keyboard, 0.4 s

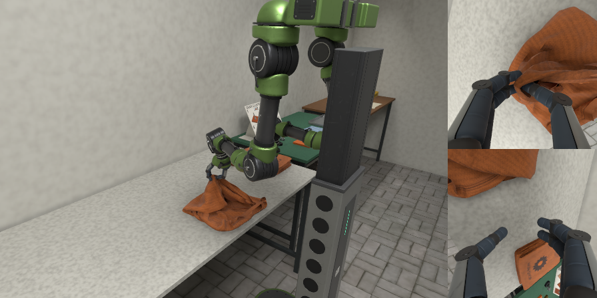R 213 694 1578, -41 85 32, -67 -52 53, 49, tips 0 -34 145, 12 33 146, -12 33 146. L -28 706 1423, -34 90 28, 92 38 -11, 0, tips 0 3 140, 12 -9 145, -12 -7 144. Base. Camera 1670, 1 36 93, 100 -3 0

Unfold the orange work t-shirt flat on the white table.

L> a18 r35 w11 i3 e3 j4
